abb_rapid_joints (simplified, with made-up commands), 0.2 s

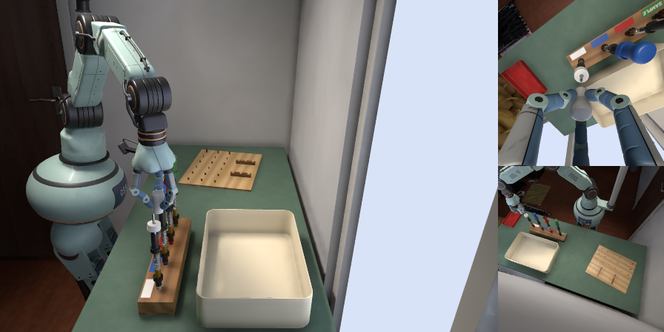R joints 56 36 72 4 69 -87, 339 -489 320, 0 0 -100, 86 51 0, 15, tips 0 -15 145, 12 8 146, -15 9 146. Torso joints 319. Base. Camera 525 -1290 776, 3 91 -41, 100 -2 3
MoveAbsJ [55.8,36.0,72.2,3.6,69.5,-87.4], v10, fine, tool0;
g_MoveTo 15.5;
Set_thumb [0.0,-14.8,144.6];
Set_index [12.3,7.9,145.8];
Set_middle [-15.3,8.9,145.9];
Set_torso [319.2];
Set_base [0.0,0.0,0.0];

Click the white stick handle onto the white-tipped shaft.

MoveAbsJ [56.1,34.9,74.4,3.9,67.9,-87.9], v50, fine, tool0;
g_MoveTo 17.2;
Set_thumb [-1.0,6.9,130.9];
Set_index [-20.3,-6.9,120.8];
Set_middle [18.5,-9.5,118.9];
